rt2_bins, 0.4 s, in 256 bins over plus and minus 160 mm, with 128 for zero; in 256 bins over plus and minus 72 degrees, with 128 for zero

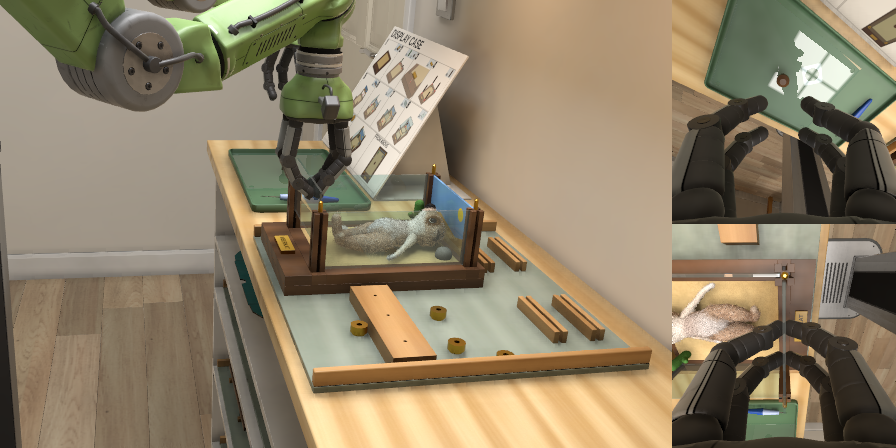R 345 -6 132, -1 0 -100, -100 -2 1, 0, tips 18 -5 146, 18 7 146, -18 6 146, -18 -6 146. L 405 476 156, -8 -4 -100, 50 -87 0, 32, tips 19 24 147, 18 -24 146, -18 -24 147, -18 24 147. Base. Camera 108 -1015 455, 25 91 -34, 97 -24 7

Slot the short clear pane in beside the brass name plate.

0 128 127 108 128 128 128 255 128 128 128 128 128 128 128 128 128 128 128 128 128 128 128 128 128 128 191 128 128 128 128 128 128 128 128 128 128 128 128 128 128 128
